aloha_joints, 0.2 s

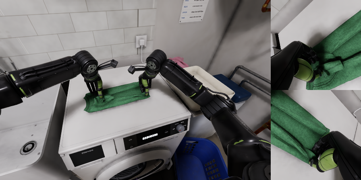R joints 58 37 -43 95 50 -98 35, 535 -223 876, -25 -1 -97, 97 4 -25, 22, tips 15 28 125, 21 65 125, 4 65 125, -12 65 121, -27 68 109. L joints 95 13 -96 74 75 -76 64, 572 8 894, -24 -1 -97, -97 -1 24, 23, tips 15 -28 124, 21 -66 126, 4 -66 125, -13 -66 122, -28 -68 110. Torso joints 341. Base. Head -18 42. Camera 103 -27 1316, 71 -23 -67, -31 -95 0
[1.655, 0.222, -1.669, 1.284, 1.312, -1.324, 1.125, 0.24, 0.015, -0.028, 0.124, 0.021, -0.066, 0.126, 0.004, -0.066, 0.125, -0.013, -0.066, 0.122, -0.028, -0.068, 0.110, 1.010, 0.653, -0.748, 1.663, 0.878, -1.708, 0.608, 0.23, 0.015, 0.028, 0.125, 0.021, 0.065, 0.125, 0.004, 0.065, 0.125, -0.012, 0.065, 0.121, -0.027, 0.068, 0.109, 0.341, 0.000, 0.000, 0.000, -0.315, 0.732]

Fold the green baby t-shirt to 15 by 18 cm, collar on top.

[1.672, 0.227, -1.706, 1.307, 1.287, -1.283, 1.161, 0.28, 0.015, -0.026, 0.124, 0.021, -0.067, 0.126, 0.004, -0.068, 0.125, -0.013, -0.067, 0.122, -0.028, -0.070, 0.110, 0.993, 0.663, -0.743, 1.683, 0.854, -1.668, 0.613, 0.25, 0.015, 0.028, 0.125, 0.021, 0.066, 0.125, 0.004, 0.066, 0.126, -0.012, 0.067, 0.121, -0.027, 0.068, 0.109, 0.341, 0.000, 0.000, 0.000, -0.315, 0.732]
